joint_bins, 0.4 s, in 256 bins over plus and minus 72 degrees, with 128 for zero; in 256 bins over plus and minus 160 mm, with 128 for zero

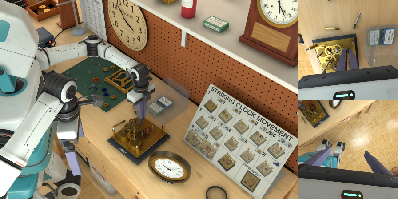R joints 158 54 -113 108 -43 110 -125, 301 -265 412, 0 0 -100, 0 -100 0, 128. L joints 81 32 -81 86 -98 94 4, 517 159 92, 0 0 -100, 75 66 0, 8. Torso joints 348. Base. Camera 465 -866 1199, 6 71 -70, 100 -10 -1

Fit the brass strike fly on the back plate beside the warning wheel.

128 128 128 128 128 128 128 255 127 128 128 128 127 127 128 46 128 128 128 128
